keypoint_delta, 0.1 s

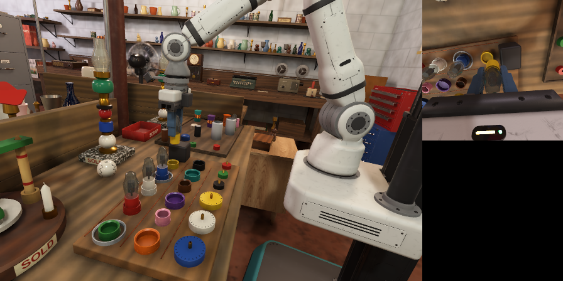R -89 203 611, 1 100 0, 30 -1 95, 29. Camera 340, 3 35 94, 100 -9 0

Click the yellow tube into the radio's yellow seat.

R498531487510500526491500471
